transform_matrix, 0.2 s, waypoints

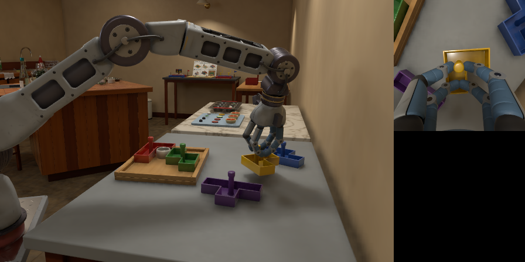R 1021 15 90, -2 28 -96, 100 9 0, 13, tips 19 -15 146, 18 14 146, -18 5 142, -18 -5 142. Camera 611 -798 360, 25 94 -23, 97 -26 0
matrix: -0.083 0.996 -0.022 1.021 0.955 0.086 0.285 0.015 0.286 0.002 -0.958 0.090; gripper: 0.013; thumb: 0.019 -0.015 0.146; index: 0.018 0.014 0.146; middle: -0.018 0.005 0.142; ring: -0.018 -0.005 0.142

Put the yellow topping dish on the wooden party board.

matrix: 0.309 0.947 0.087 0.990 0.908 -0.320 0.269 0.054 0.283 -0.004 -0.959 0.100; gripper: 0.000; thumb: 0.019 0.002 0.139; index: 0.018 -0.010 0.134; middle: -0.018 -0.008 0.135; ring: -0.018 0.008 0.135
